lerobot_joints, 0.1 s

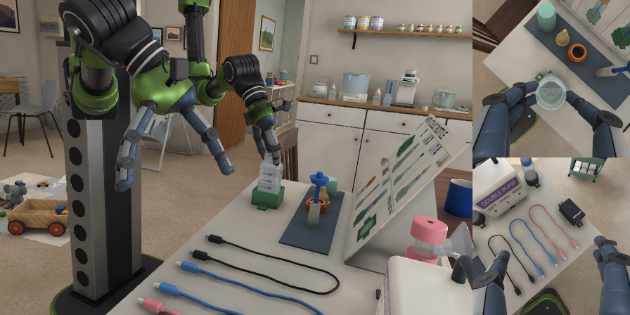R joints 39 14 109 44 -97 86, 549 -493 218, 43 -25 -87, -50 -87 0, 126, tips 0 -75 146, 12 74 147, -12 74 147. L joints -38 9 103 -10 -70 163, 518 -40 131, 25 26 -93, 68 -74 -3, 39, tips 0 29 145, 12 -27 147, -12 -27 147. Torso joints 657. Camera 805 -854 369, -41 87 -28, 89 45 7
{"right_j1.pos": 39.4, "right_j2.pos": 13.6, "right_j3.pos": 108.8, "right_j4.pos": 44.5, "right_j5.pos": -97.4, "right_j6.pos": 85.6, "right_grip.pos": 100, "right_thumb_x.pos": 0.0, "right_thumb_y.pos": -74.9, "right_thumb_z.pos": 145.6, "right_index_x.pos": 11.5, "right_index_y.pos": 73.7, "right_index_z.pos": 146.7, "right_middle_x.pos": -11.5, "right_middle_y.pos": 73.7, "right_middle_z.pos": 146.7, "left_j1.pos": -38.4, "left_j2.pos": 8.6, "left_j3.pos": 103.0, "left_j4.pos": -10.4, "left_j5.pos": -69.8, "left_j6.pos": 163.0, "left_grip.pos": 31, "left_thumb_x.pos": 0.0, "left_thumb_y.pos": 28.8, "left_thumb_z.pos": 145.1, "left_index_x.pos": 11.5, "left_index_y.pos": -27.4, "left_index_z.pos": 147.0, "left_middle_x.pos": -11.5, "left_middle_y.pos": -27.0, "left_middle_z.pos": 146.6, "t1.pos": 657.0}

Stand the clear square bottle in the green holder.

{"right_j1.pos": 39.4, "right_j2.pos": 13.6, "right_j3.pos": 108.8, "right_j4.pos": 44.5, "right_j5.pos": -97.4, "right_j6.pos": 85.6, "right_grip.pos": 100, "right_thumb_x.pos": 0.0, "right_thumb_y.pos": -74.8, "right_thumb_z.pos": 145.6, "right_index_x.pos": 11.5, "right_index_y.pos": 73.6, "right_index_z.pos": 146.8, "right_middle_x.pos": -11.5, "right_middle_y.pos": 73.6, "right_middle_z.pos": 146.8, "left_j1.pos": -37.6, "left_j2.pos": 9.6, "left_j3.pos": 104.0, "left_j4.pos": -8.0, "left_j5.pos": -71.3, "left_j6.pos": 160.7, "left_grip.pos": 36, "left_thumb_x.pos": 0.0, "left_thumb_y.pos": 32.8, "left_thumb_z.pos": 145.1, "left_index_x.pos": 11.5, "left_index_y.pos": -30.8, "left_index_z.pos": 147.0, "left_middle_x.pos": -11.5, "left_middle_y.pos": -30.5, "left_middle_z.pos": 146.6, "t1.pos": 656.9}
